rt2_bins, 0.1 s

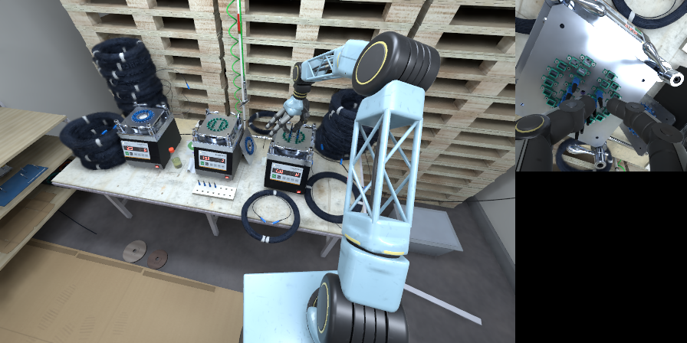R 848 1 334, -2 8 -100, -24 97 8, 13, tips 0 -19 176, 30 118 162, 0 17 178, -30 118 163. Base. Head -2 50. Camera 18 200 989, 65 -2 -76, -4 -100 0

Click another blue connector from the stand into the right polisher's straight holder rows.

0 123 135 137 128 128 128 233 128 128 128 128 128 128 128 128 128 128 128 128 128 128 128 128 128
